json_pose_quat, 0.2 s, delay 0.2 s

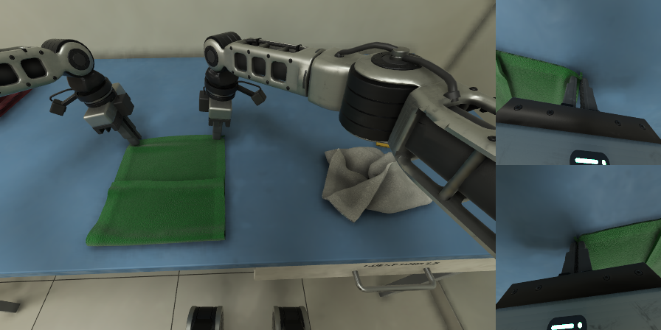R 536 81 817, -1 17 -98, -100 -9 0, 3. L 519 288 818, 1 -18 -98, 100 8 0, 8. Base. Head 0 52. Camera 115 0 1222, 62 0 -79, 0 -100 0
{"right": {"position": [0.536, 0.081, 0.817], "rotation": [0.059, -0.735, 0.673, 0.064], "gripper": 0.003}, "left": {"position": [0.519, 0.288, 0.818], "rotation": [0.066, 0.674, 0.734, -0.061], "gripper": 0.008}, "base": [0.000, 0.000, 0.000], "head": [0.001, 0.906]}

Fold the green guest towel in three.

{"right": {"position": [0.536, 0.081, 0.818], "gripper": 0.000}, "left": {"position": [0.517, 0.288, 0.817], "rotation": [0.064, 0.674, 0.734, -0.062], "gripper": 0.007}}
